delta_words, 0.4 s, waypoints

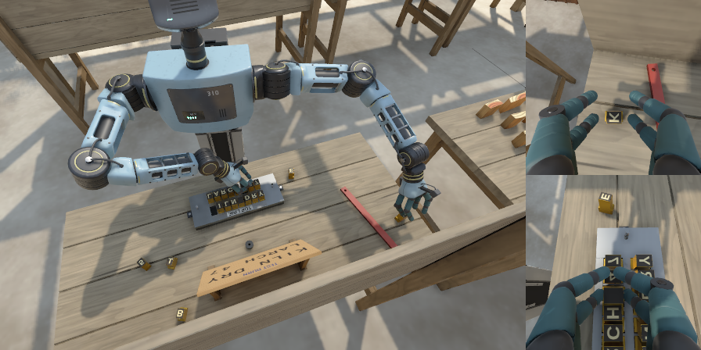R -76 852 525, 51 84 17, 32 0 -95, 4, tips 19 -12 128, 19 8 127, -19 20 131, -19 -19 131. L 517 845 394, 24 84 -49, -90 0 -44, 41, tips 19 29 131, 19 -29 131, -19 -29 131, -19 29 131. Base. Camera 1791, -1 84 55, 100 1 0

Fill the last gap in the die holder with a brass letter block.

R right 1 down 9 away 1 tipleft 1 close 1i500500501m500488496r500512496 L left 1 down 29 near 1 tipaway 0 open 1t500500500i500499500m500500500r500500500 B500500500
